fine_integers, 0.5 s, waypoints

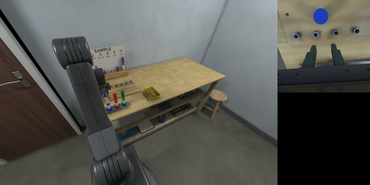R 599 -75 885, 2 0 -100, -2 -100 0, 33. Base. Camera -93 -39 1471, 68 -35 -65, -46 -89 0
59920,-7483,88454,-31410,285,-352,3300,0,0,0

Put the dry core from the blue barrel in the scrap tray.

48915,-7283,94885,-31386,278,-53,3300,-1,5,-1
